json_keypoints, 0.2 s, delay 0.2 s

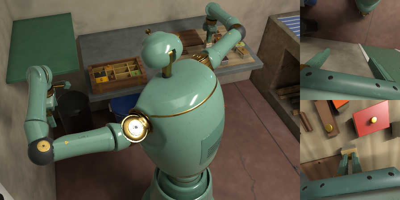R 330 -724 75, 0 0 -100, -77 63 0, 12. L 455 348 228, 0 0 -100, -76 65 0, 110. Base. Camera -369 694 1124, 45 -53 -72, -77 -63 -2
{"right": {"points": [329.8, -723.4, 194.7, 342.5, -733.8, 74.8, 317.9, -713.8, 74.6]}, "left": {"points": [454.9, 347.4, 348.4, 404.9, 389.8, 228.7, 504.2, 305.8, 228.1]}, "base": [0.0, 0.0, 0.000]}

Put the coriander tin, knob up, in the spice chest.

{"right": {"points": [345.8, -689.4, 260.8, 354.1, -696.2, 140.8, 338.6, -683.5, 140.7]}, "left": {"points": [454.9, 348.0, 348.3, 405.0, 390.3, 228.5, 504.3, 306.4, 228.0]}, "base": [-0.1, 0.1, 0.000]}
